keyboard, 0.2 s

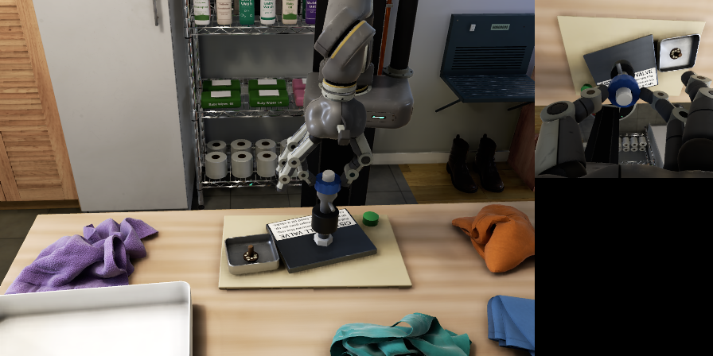R 125 558 868, -3 100 0, -100 -3 0, 44, tips 0 -35 175, 30 94 176, 0 32 177, -30 95 176. Camera 749, 0 54 84, 100 -1 0

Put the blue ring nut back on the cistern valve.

> w1 e23 x15
